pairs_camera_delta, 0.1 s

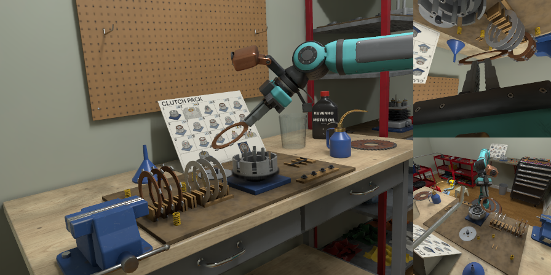R 121 -48 960, -68 68 28, 2 39 -92, 11. Camera 361, -8 -98 -19

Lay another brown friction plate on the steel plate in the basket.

position x=+51 y=+22 z=+36 rotation rx=-6.5 ry=+2.0 rz=+13.5 grip=-11
